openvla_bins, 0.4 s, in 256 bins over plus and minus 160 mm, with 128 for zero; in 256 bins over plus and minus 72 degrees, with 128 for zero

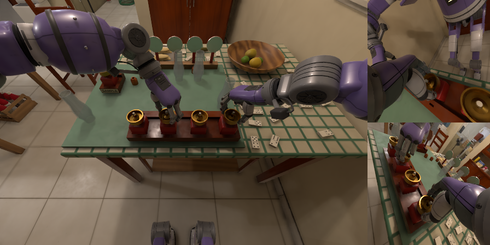R 164 -24 452, -2 58 82, -63 -64 44, 46, tips 14 16 124, 23 77 125, 7 76 125, -10 43 56. L -55 -25 453, 1 58 81, -77 -52 38, 46, tips 14 -15 124, 24 -75 125, 6 -75 126, -10 -43 56. Base. Head 0 56. Camera 482, 0 -57 -82

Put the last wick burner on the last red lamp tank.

128 128 128 128 169 187 81 128 128 128 128 128 128 128 128 128 128 128 128 128 129 128 129 168 187 81 128 128 128 128 128 128 128 128 128 128 128 128 128 128 128 128 128
